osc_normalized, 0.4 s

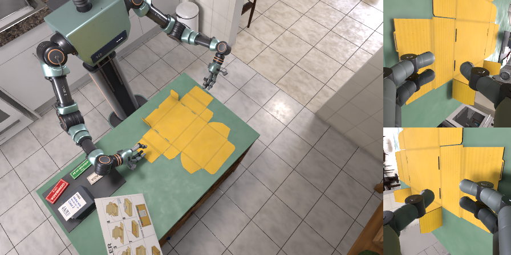R 546 -252 93, 12 77 -62, 4 -63 -77, 29, tips 0 -24 146, 12 22 146, -12 22 147. L 547 272 93, 12 -77 -63, -4 -64 77, 29, tips 0 24 146, 12 -23 146, -12 -22 146. Base. Camera 1003 -370 1251, -27 30 -91, 76 65 -1

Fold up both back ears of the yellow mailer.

[0.234, 0.043, -0.030, -0.306, -0.301, 0.027, 0.54, 0.000, 0.000, 0.000, 0.000, 0.000, 0.000, 0.000, 0.000, 0.000, 0.232, -0.040, -0.024, 0.307, -0.306, -0.022, 0.53, 0.000, 0.000, 0.000, 0.000, 0.000, 0.000, 0.000, 0.000, 0.000, 0.000, 0.000, 0.000]
